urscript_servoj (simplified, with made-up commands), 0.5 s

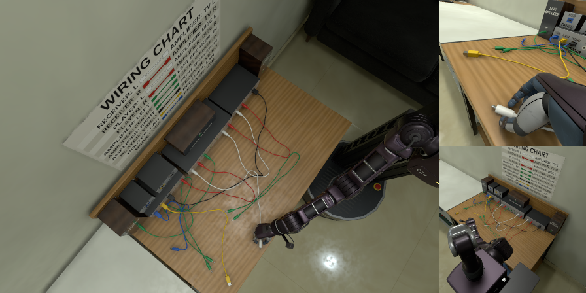R joints 36 -1 27 64 163 50 -135, 651 -301 12, 43 27 -86, 52 -85 0, 10, tips 13 23 104, 13 55 105, 5 37 63, -8 34 55, -18 33 50. Torso joints 642. Base. Camera 663 -504 1240, -19 -15 -97, -60 80 0
servoj([0.6316, -0.0132, 0.4734, 1.1159, 2.8445, 0.8790, -2.3545])
rq_move(224)
set_thumb([0.013, 0.023, 0.104])
set_index([0.013, 0.055, 0.105])
set_middle([0.005, 0.037, 0.063])
set_ring([-0.008, 0.034, 0.055])
set_little([-0.018, 0.033, 0.050])
set_torso([0.642])
set_base([0.000, 0.000, 0.0000])

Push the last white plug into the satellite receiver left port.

servoj([0.6315, -0.0114, 0.4734, 1.1092, 2.8445, 0.8752, -2.3542])
rq_move(255)
set_thumb([0.012, 0.031, 0.104])
set_index([0.013, 0.049, 0.105])
set_middle([0.005, 0.036, 0.062])
set_base([0.000, 0.000, 0.0003])
